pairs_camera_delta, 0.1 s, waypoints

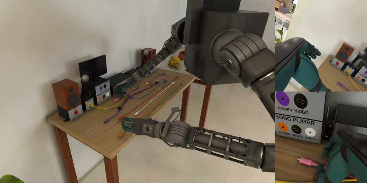R -150 45 1461, -28 95 9, -77 -28 57, 8, tips 17 30 107, 18 64 108, 6 43 74, -10 40 66. L 0 126 799, -22 0 98, 97 5 22, 96, tips 15 12 123, 21 -106 124, 4 -106 125, -13 -107 122. Base. Camera 726, -1 -89 -46

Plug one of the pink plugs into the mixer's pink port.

R: position x=-3 y=+9 z=-1 rotation rx=+0.0 ry=+0.4 rz=+0.2 grip=-4 thumb thumb_x=+0 thumb_y=+5 thumb_z=-1 index index_x=+0 index_y=-5 index_z=+0 middle middle_x=+0 middle_y=+0 middle_z=+0 ring ring_x=+0 ring_y=+0 ring_z=-1 | L: position x=+0 y=+0 z=+0 | base forward=+0 left=+0 turn_left=+0.0
